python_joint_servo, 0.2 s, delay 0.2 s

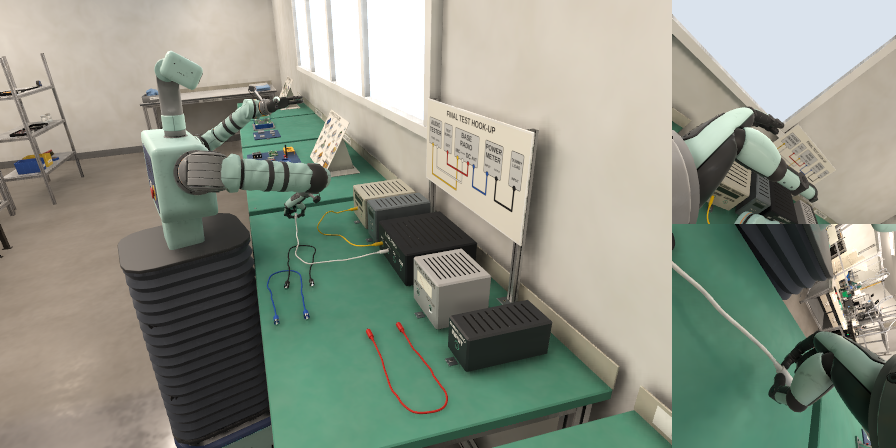R joints 78 21 -84 76 136 -72 -83, 398 77 888, 16 22 -96, -90 43 -5, 2, tips 14 28 90, 15 48 91, 5 38 53. L joints 31 66 -1 117 121 -32 80, 467 195 1312, -2 -98 18, -100 2 3, 81, tips 13 10 103, 18 -89 104, 3 -89 105. Torso joints 295. Base. Camera -135 -1375 1553, 40 82 -42, 88 -46 -7
right.servo_j([1.369, 0.367, -1.459, 1.319, 2.382, -1.259, -1.454])
right.gripper.move(0.002)
right.move_thumb(0.014, 0.028, 0.090)
right.move_index(0.015, 0.048, 0.091)
right.move_middle(0.005, 0.038, 0.053)
left.servo_j([0.547, 1.158, -0.014, 2.046, 2.110, -0.561, 1.404])
left.gripper.move(0.081)
left.move_thumb(0.013, 0.010, 0.103)
left.move_index(0.018, -0.089, 0.104)
left.move_middle(0.003, -0.089, 0.105)
torso.move(0.295)
base.move(0.000, 0.000, 0.000)

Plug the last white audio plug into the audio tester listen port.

right.servo_j([1.360, 0.511, -1.469, 1.489, 2.225, -0.999, -1.272])
right.gripper.move(0.000)
right.move_thumb(0.015, 0.032, 0.088)
right.move_index(0.016, 0.044, 0.089)
left.servo_j([0.546, 1.157, -0.014, 2.046, 2.110, -0.562, 1.403])
